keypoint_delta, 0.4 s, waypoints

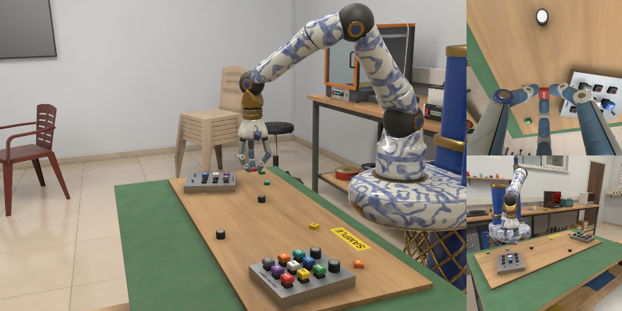R 48 378 1303, -1 100 0, -92 -1 40, 18, tips 0 -18 147, 15 9 147, -14 8 146. Base. Camera 462, -1 25 97, 100 4 0

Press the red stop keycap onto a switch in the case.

R434500551485500505514500498t500506497i494496497m506496497 B500500500
